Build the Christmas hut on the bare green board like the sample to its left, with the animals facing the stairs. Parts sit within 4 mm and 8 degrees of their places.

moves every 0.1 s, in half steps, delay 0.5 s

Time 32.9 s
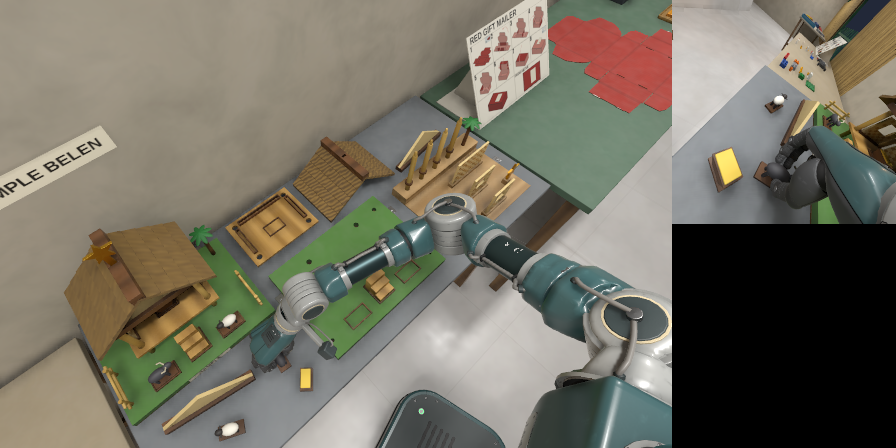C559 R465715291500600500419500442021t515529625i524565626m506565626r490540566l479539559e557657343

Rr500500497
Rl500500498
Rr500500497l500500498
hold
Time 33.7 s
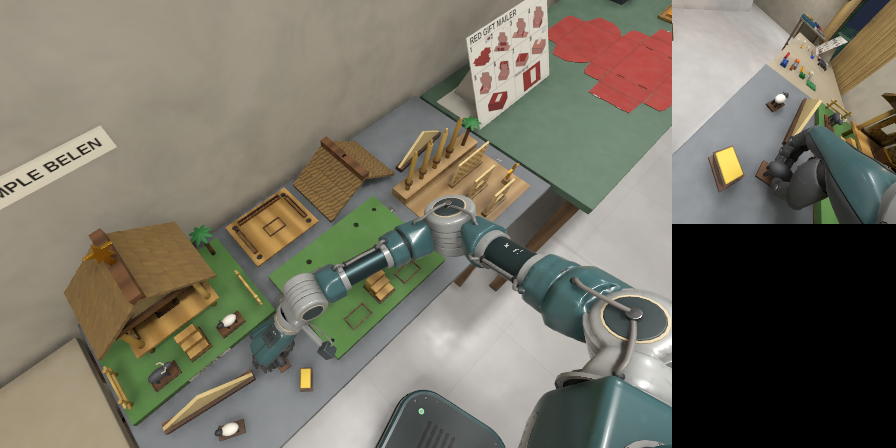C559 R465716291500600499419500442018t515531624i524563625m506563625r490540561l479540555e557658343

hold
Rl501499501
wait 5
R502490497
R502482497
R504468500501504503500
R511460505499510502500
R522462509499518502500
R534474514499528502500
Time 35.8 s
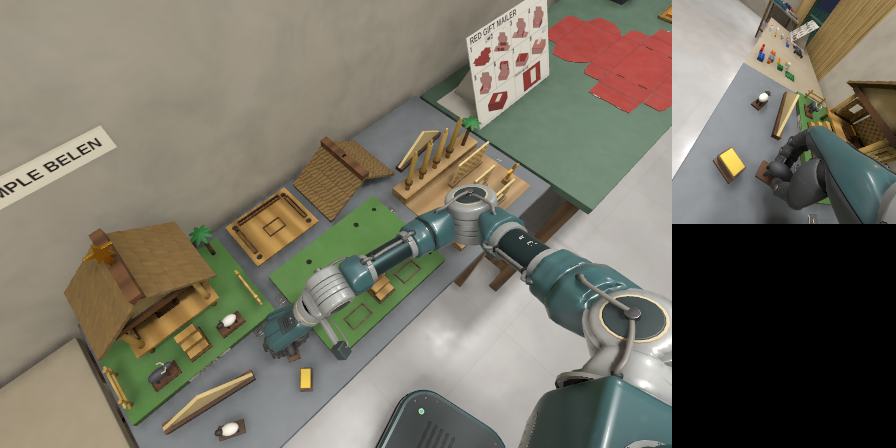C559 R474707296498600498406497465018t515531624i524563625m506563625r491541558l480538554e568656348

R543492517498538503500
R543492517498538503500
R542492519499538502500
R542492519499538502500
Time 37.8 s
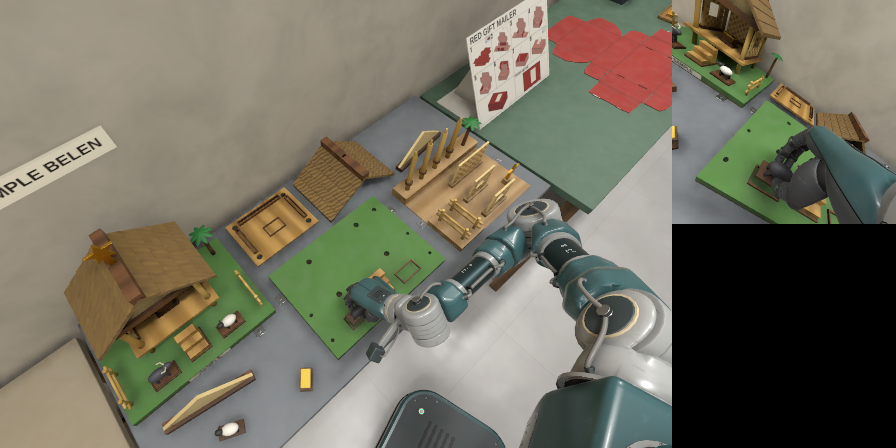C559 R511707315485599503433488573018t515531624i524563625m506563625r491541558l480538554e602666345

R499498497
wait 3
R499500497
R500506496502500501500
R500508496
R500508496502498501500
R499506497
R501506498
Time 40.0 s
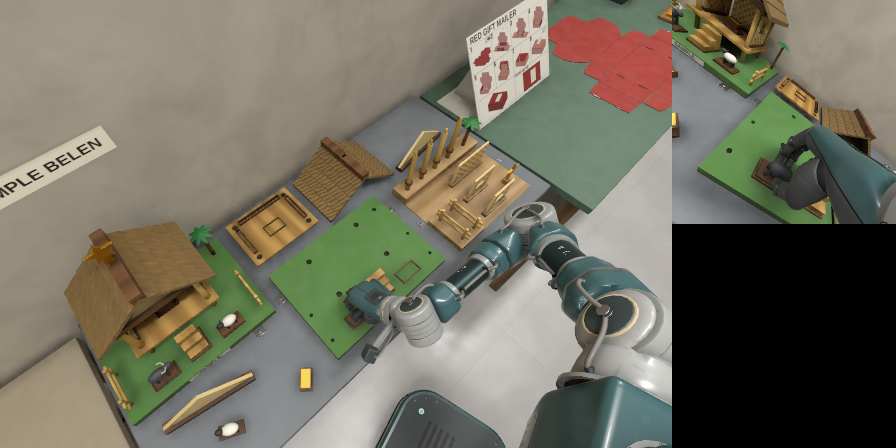C559 R511711315493600502432494573017t515531624i524563625m506563625r491541558l480538554e601667345

Rt500507498i499496499m500497499l500499500
Rt500502500i500499500m500499500l499500500
Rt500499500i500501500m500501500l500501500
Rt500499500i500502500m500502500l501501500
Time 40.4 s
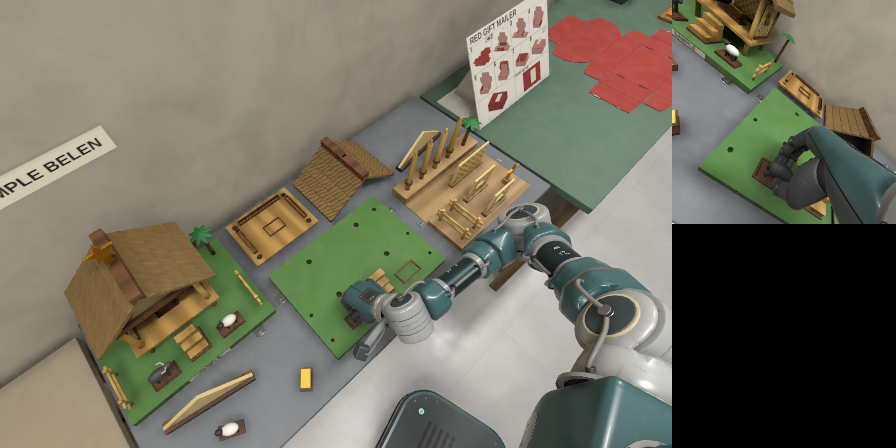C559 R511712315498600500432499573017t515531624i524563625m506563625r491541558l480538554e598668345

Rt500498500i500502500m500502500l501500500
Rt500498500i500503500m500503500
R501492498t500493500i500507500m500507500r500500502l500500502
R502474497t500489500i500511500m500511500l500500503
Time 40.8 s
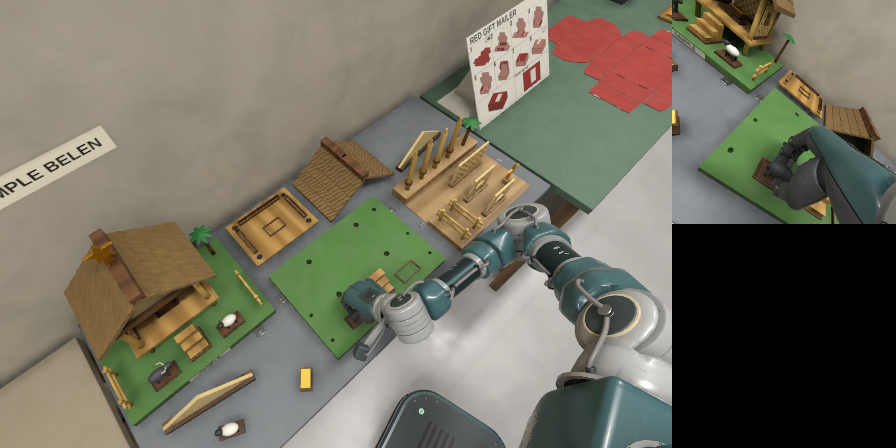C559 R510712315498600500432499573019t515530624i524563625m506563625r491541557l479538554e597668345

R500450496t500490500i500510500m500510500r500499506e489482514
R499418497l500501503
R499396497l500501503
R500394496r499500502l500500502
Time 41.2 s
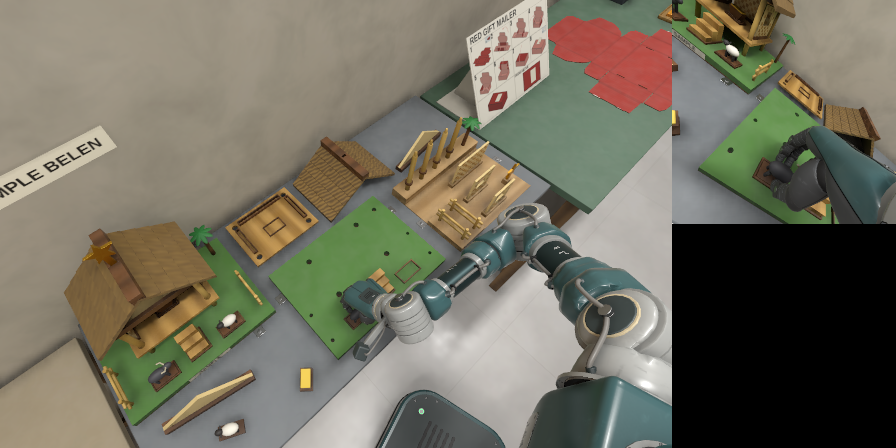C559 R510712315498600500432499573024t515528624i524566625m506566625r491541557l479538554e597668345

R500410496r499500502l500500501
R501438498
R501464498
R499484497r500501501
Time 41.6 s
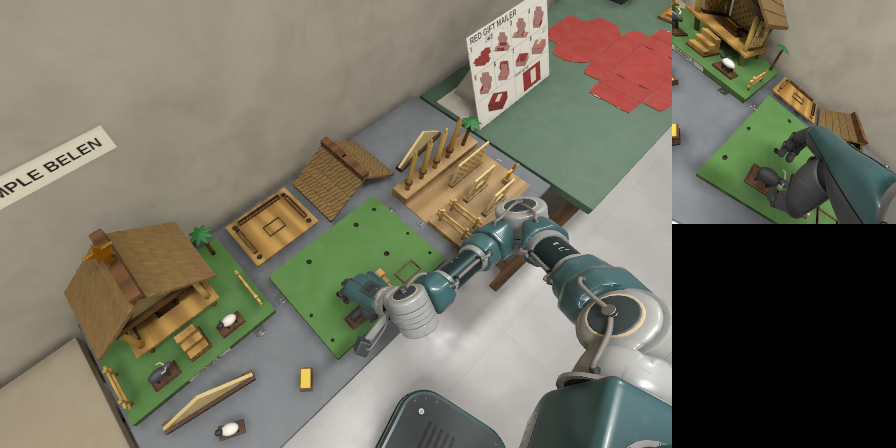C559 R510699316498600500432499573045t515517624i524577625m506577625r491540563l479539558e595665347

R500494496
hold
hold
hold
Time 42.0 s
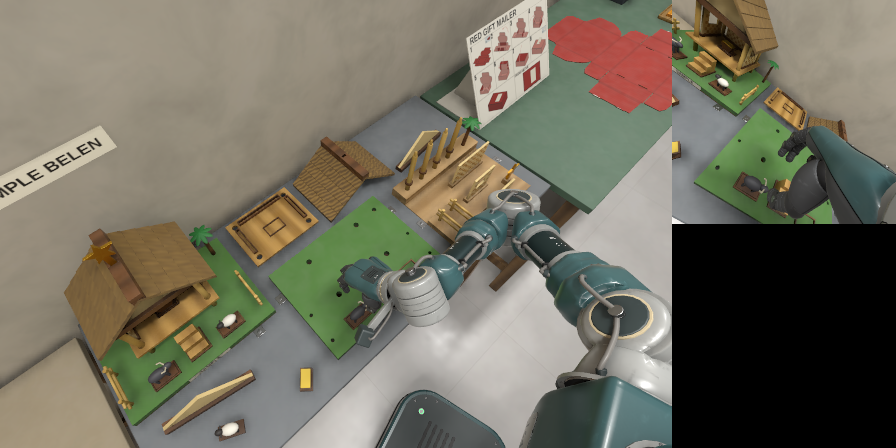C559 R511683316498600500432499573046t515516624i524578625m506578625r490540565l478539559e588661349

hold
R498500496e501492506
R488502493497502501500e491492504
R471506487494504499500e472498499
R453510478489504498500e451500495
R435512469486506496500e432496493
R421510460484508495500e413490488
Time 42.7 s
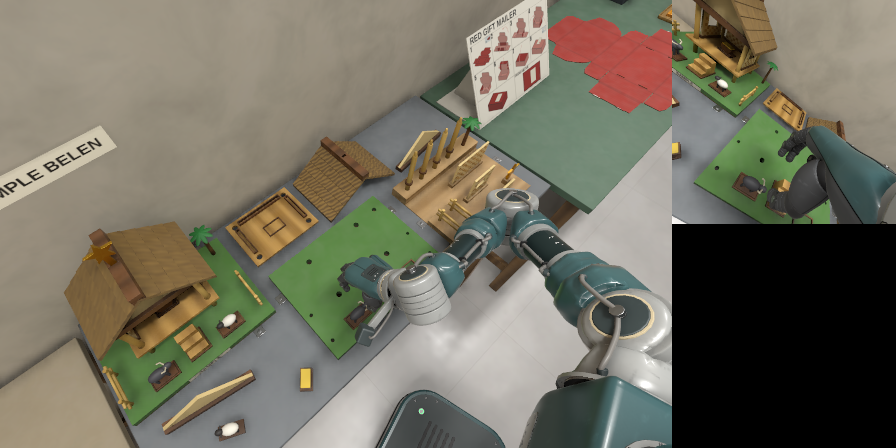C559 R511682315498600500432499573046t515516624i524578625m506578625r490540566l478539559e587661350

R408508450484510495500e399480484
R402504442487510494500e385470476
R398496437491512492500e377460466
R398490432495514492500e375446458
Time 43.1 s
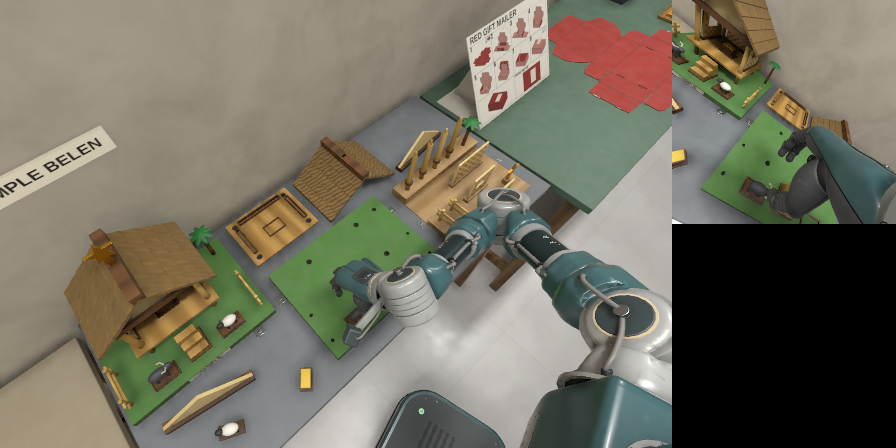C559 R505683313499600496433503574046t515516624i524578625m506578625r490540566l478539559e581660349

R401482432500516493500e377426452
R406476435505518496500e385418443
R415468440509520496500e396414436
R424464448512520500500e410416430
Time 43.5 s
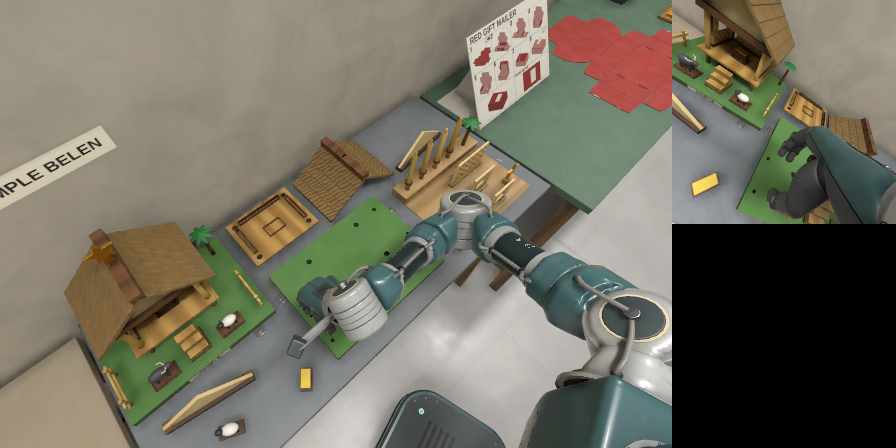C559 R487685303503599485439514578046t515516624i524578625m506578625r490540566l478539559e560656345

R433460456514520504500e426418430
R442460464516520505500e441422433
R452462470515518507500e455432439
R463466480512516507500e470448450
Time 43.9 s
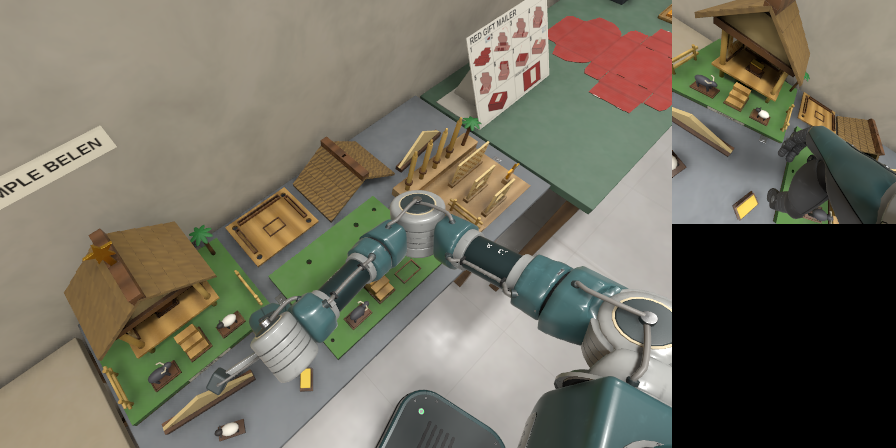C559 R467682289508598484449518584046t515516624i524578625m506578625r490540566l478539559e534642335

R473472486509512508500e480460464
R486482492
R496492495503502502500
hold
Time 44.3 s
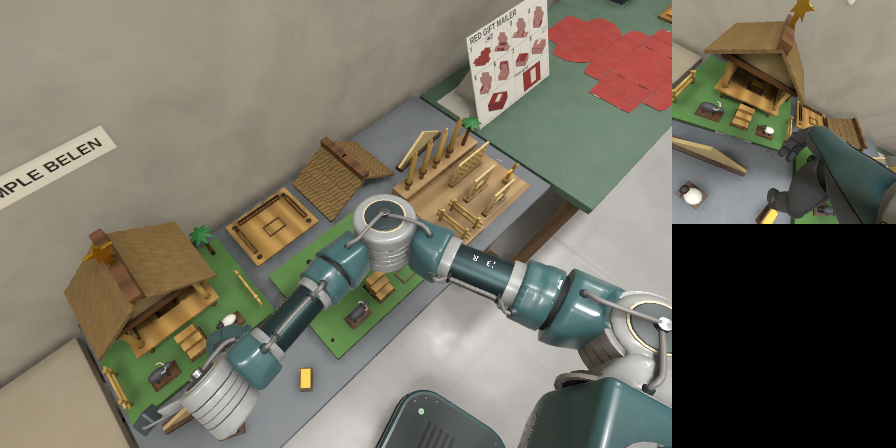C559 R452675280505600493462509592046t515516624i524578625m506578625r490540566l478539559e518625320

hold
hold
hold
R503500499
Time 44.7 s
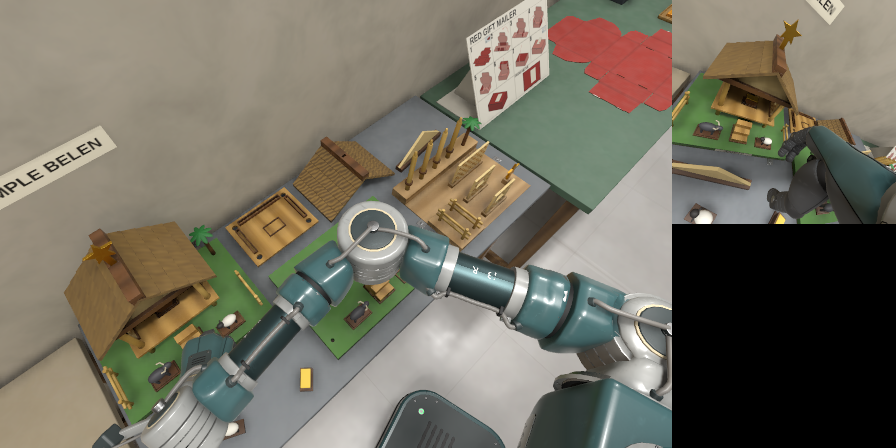C559 R446669277500600499470501595046t515516624i524578625m506578625r490540566l478539559e513616312

hold
R503500499
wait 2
B499503500
B495513500
B489527500
B483539501
